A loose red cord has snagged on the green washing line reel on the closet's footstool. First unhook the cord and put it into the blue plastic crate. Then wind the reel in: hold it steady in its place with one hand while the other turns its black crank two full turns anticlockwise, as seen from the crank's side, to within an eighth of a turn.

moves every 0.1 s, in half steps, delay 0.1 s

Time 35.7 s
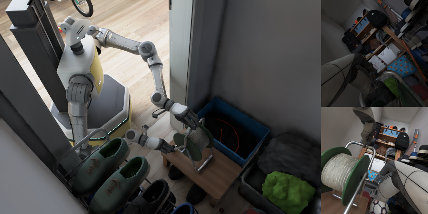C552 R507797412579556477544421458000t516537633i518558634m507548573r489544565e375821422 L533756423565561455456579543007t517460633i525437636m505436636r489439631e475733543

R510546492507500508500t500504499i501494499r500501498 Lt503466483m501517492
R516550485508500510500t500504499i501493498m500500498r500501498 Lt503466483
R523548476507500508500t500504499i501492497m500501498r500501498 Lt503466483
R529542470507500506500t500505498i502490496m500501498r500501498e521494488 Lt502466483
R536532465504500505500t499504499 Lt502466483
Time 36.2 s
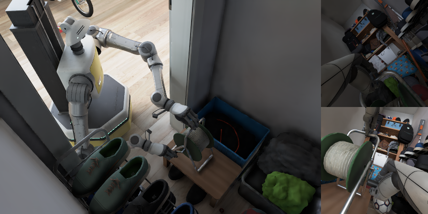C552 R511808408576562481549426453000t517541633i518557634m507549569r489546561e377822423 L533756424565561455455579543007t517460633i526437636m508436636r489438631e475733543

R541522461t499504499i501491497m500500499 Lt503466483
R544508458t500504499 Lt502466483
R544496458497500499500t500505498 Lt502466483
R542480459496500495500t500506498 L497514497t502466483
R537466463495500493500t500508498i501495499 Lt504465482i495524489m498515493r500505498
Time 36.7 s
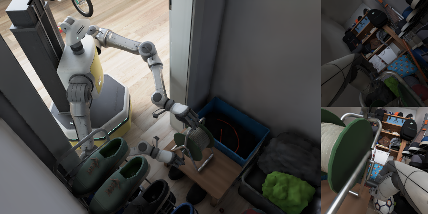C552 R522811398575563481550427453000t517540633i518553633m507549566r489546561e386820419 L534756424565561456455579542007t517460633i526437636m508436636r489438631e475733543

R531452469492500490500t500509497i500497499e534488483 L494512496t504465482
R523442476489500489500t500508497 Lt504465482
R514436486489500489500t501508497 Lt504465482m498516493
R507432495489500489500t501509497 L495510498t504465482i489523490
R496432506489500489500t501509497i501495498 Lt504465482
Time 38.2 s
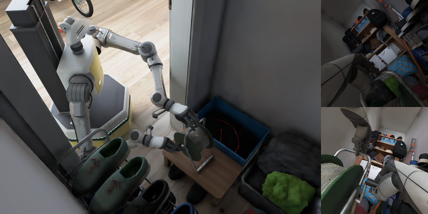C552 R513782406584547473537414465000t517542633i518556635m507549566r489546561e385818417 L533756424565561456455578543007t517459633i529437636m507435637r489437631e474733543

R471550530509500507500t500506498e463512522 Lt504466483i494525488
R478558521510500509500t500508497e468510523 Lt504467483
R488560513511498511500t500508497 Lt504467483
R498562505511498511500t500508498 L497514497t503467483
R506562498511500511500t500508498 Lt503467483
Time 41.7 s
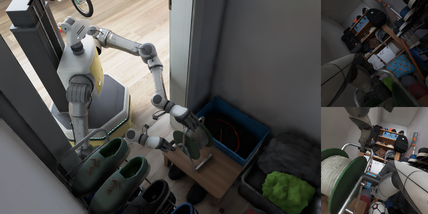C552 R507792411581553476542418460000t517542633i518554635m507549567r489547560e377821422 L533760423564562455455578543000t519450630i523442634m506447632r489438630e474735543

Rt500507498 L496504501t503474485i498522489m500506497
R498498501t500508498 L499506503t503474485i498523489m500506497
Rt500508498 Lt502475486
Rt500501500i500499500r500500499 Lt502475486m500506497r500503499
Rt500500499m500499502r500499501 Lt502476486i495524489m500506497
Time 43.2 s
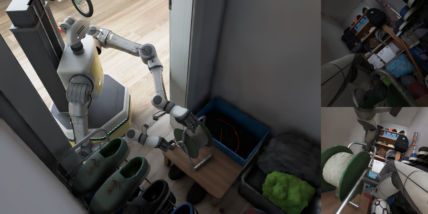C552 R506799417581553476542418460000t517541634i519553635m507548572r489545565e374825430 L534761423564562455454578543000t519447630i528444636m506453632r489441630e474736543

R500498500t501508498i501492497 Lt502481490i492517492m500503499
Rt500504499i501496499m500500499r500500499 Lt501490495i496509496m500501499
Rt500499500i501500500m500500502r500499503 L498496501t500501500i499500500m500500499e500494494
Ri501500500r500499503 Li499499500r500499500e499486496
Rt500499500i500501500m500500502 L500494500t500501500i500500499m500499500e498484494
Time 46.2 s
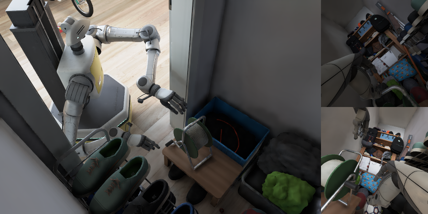C552 R484789414581553476542418460030t513519634i516583635m507547580r489544571e353817425 L515740436564562455455578543048t513481634i525418635m506417635r489416631e478714557

done
